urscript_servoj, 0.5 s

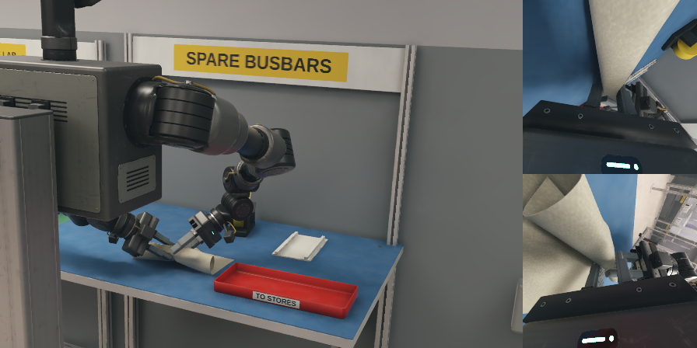R joints 73 9 -112 59 -50 51 72, 456 -13 928, -57 57 -58, -71 0 70, 20. L joints 52 30 -110 113 18 -47 -1, 454 12 925, 58 -57 -58, 71 0 70, 24. Torso joints 880. Base. Camera -820 -798 1514, 89 38 -23, 40 -92 4
servoj([1.2686, 0.1549, -1.9512, 1.0314, -0.8808, 0.8868, 1.2616]) # right
rq_move(208) # right
servoj([0.9047, 0.5230, -1.9158, 1.9761, 0.3123, -0.8238, -0.0158]) # left
rq_move(200) # left
set_torso([0.880])
set_base([0.000, 0.000, 0.0000])

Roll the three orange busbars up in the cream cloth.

servoj([1.2702, 0.1554, -1.9503, 1.0319, -0.8819, 0.8858, 1.2620]) # right
rq_move(110) # right
servoj([0.9043, 0.5231, -1.9157, 1.9760, 0.3130, -0.8242, -0.0168]) # left
rq_move(224) # left
